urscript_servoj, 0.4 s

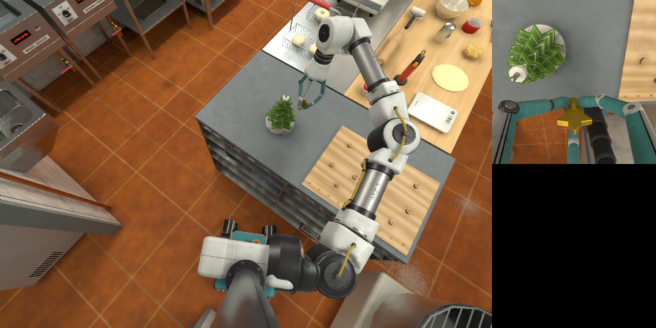R joints 101 28 -91 53 -75 108 0, 616 -149 264, -21 9 -97, -86 -49 14, 11, tips 0 -13 199, 10 6 200, -10 5 200. Torso joints 405. Base. Camera 45 -1 1024, 36 5 -93, 14 -99 0
servoj([1.7712, 0.4821, -1.5799, 0.9298, -1.3072, 1.8802, -0.0075])
rq_move(239)
set_thumb([0.000, -0.013, 0.199])
set_index([0.010, 0.006, 0.200])
set_middle([-0.010, 0.005, 0.200])
set_torso([0.405])
set_base([0.000, 0.000, 0.0000])

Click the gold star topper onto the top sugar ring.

servoj([1.7636, 0.1420, -1.6179, 0.3615, -1.3508, 1.9049, -0.2485])
rq_move(255)
set_thumb([0.000, -0.007, 0.197])
set_index([0.001, 0.001, 0.196])
set_middle([-0.001, -0.001, 0.196])
set_torso([0.406])
set_base([0.000, 0.000, -0.0003])
